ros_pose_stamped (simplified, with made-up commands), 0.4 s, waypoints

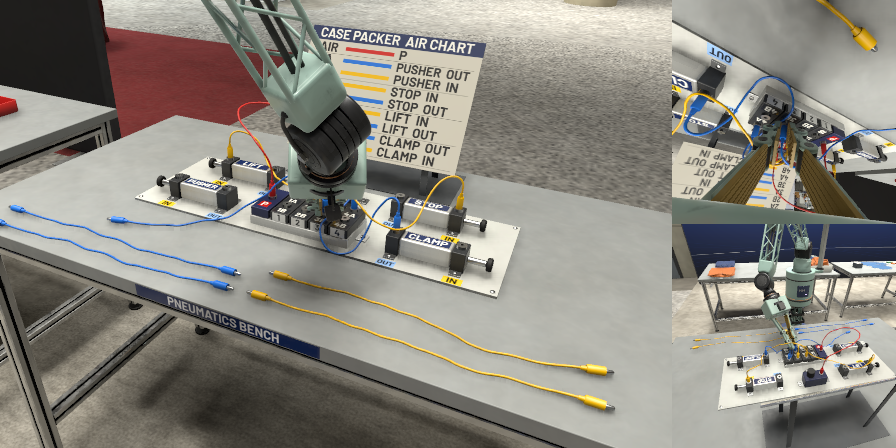R 973 -339 81, 65 30 -70, -42 91 0, 12. Camera 128 -725 567, 80 34 -49, 41 -91 3
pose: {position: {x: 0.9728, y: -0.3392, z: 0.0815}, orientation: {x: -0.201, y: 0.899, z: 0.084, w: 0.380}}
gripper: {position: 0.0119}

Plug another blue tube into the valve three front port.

pose: {position: {x: 0.9728, y: -0.3392, z: 0.0685}, orientation: {x: -0.199, y: 0.903, z: 0.081, w: 0.372}}
gripper: {position: 0.0003}
